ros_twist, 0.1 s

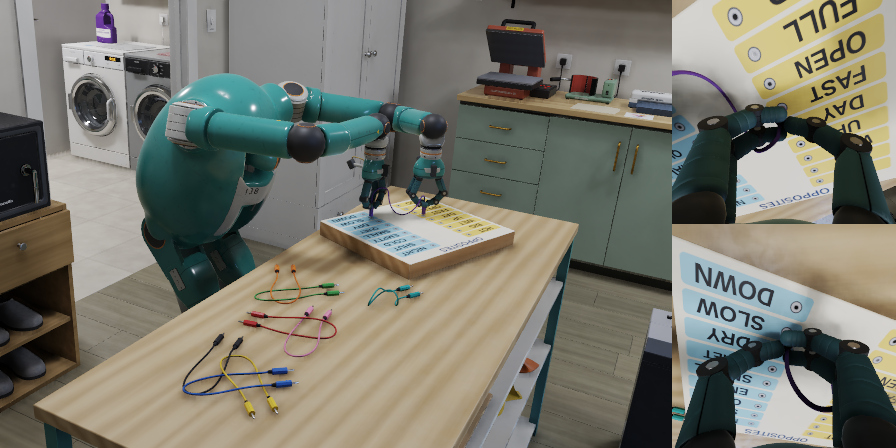R 447 105 75, 1 0 -100, -2 100 0, 0, tips 0 -8 130, 12 5 131, -12 6 131. L 565 220 75, 0 0 -100, 75 66 0, 0, tips 0 9 130, 12 -5 130, -12 -4 130. Base. Camera 1221 -1534 705, -44 82 -35, 87 49 6

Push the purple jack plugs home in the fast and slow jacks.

right_twist: {linear: {x: -0.001, y: 0.000, z: -0.015}, angular: {x: 0.00, y: 0.00, z: 0.00}}
right_gripper: {position: 0.001}
right_thumb: {thumb_x: 0.000, thumb_y: -0.019, thumb_z: 0.000}
right_index: {index_x: 0.000, index_y: 0.000, index_z: 0.000}
right_middle: {middle_x: 0.000, middle_y: -0.011, middle_z: 0.001}
left_twist: {linear: {x: 0.001, y: -0.003, z: -0.042}, angular: {x: 0.00, y: 0.00, z: 0.00}}
left_gripper: {position: 0.000}
left_thumb: {thumb_x: 0.000, thumb_y: 0.000, thumb_z: 0.000}
left_index: {index_x: 0.000, index_y: 0.000, index_z: 0.000}
left_middle: {middle_x: 0.000, middle_y: 0.000, middle_z: 0.000}
cmd_vel: {linear: {x: 0.000, y: 0.000}, angular: {z: 0.00}}
